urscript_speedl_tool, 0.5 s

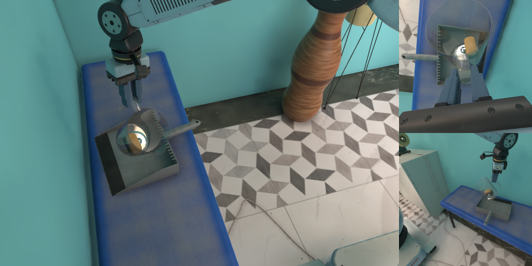R -179 623 609, -5 98 -18, -76 -15 -64, 22. Camera 1342, 0 78 62, 100 0 0

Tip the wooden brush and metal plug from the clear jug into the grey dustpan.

speedl(in_tool([-0.136, -0.009, 0.005, -0.13, -0.64, -0.14]), a=5)
rq_move(253)
